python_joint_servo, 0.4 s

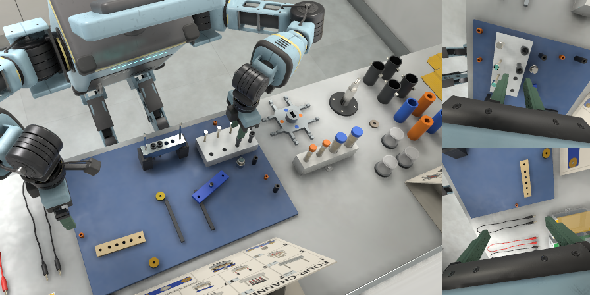R joints 154 52 -95 92 110 -107 -42, 514 -320 243, 0 1 -100, 99 -10 0, 110. L joints 144 43 -96 113 -74 92 -25, 462 179 130, 0 0 -100, 100 -9 0, 30. Torso joints 301. Base. Camera 943 -278 1066, -41 34 -85, 50 86 11
right.servo_j([2.693, 0.907, -1.665, 1.606, 1.923, -1.873, -0.729])
right.gripper.move(0.110)
left.servo_j([2.506, 0.750, -1.669, 1.981, -1.283, 1.601, -0.439])
left.gripper.move(0.030)
torso.move(0.301)
base.move(0.000, 0.000, 0.000)

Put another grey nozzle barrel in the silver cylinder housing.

left.servo_j([2.473, 0.770, -1.687, 1.982, -1.328, 1.582, -0.462])
